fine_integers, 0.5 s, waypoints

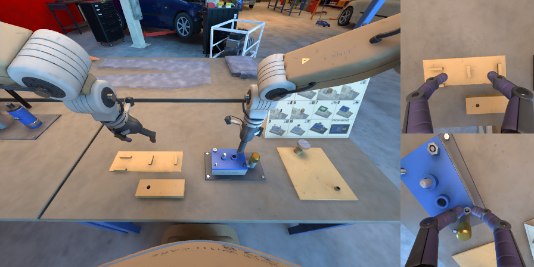R 416 -163 80, 0 0 -100, 88 -48 0, 12, tips 0 -15 146, 0 14 147. L 410 217 143, 31 0 -95, -2 -100 0, 72, tips 0 45 146, 0 -44 147. Base. Head 0 48. Camera 107 1 518, 67 0 -75, 0 -100 0
41600,-16291,8045,27035,15957,-42,1206,0,-1474,14613,0,1392,14693,41049,21662,14302,-31021,343,-4881,7161,0,4451,14598,0,-4371,14683,0,0,0,24,8386

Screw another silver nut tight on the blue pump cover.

41644,-16268,8019,29320,11101,16,0,0,-394,14214,0,-231,14053,41040,21669,14306,-31019,342,-4874,7139,0,4438,14595,0,-4360,14686,8,16,1,31,8384
